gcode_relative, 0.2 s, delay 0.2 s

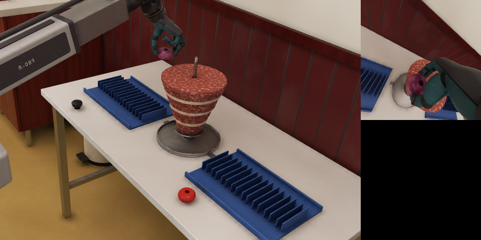R 759 -161 329, -7 7 -100, 79 -60 -9, 53, tips 15 14 122, 23 83 123, 6 81 123, -8 28 64, -17 31 56. Base. Camera -418 -869 886, 76 40 -52, 51 -86 7

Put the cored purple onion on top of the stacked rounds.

G91 G1 X5.6 Y-34.5 Z19.9 A-0.9 B-1.2 C8.2 S37.9
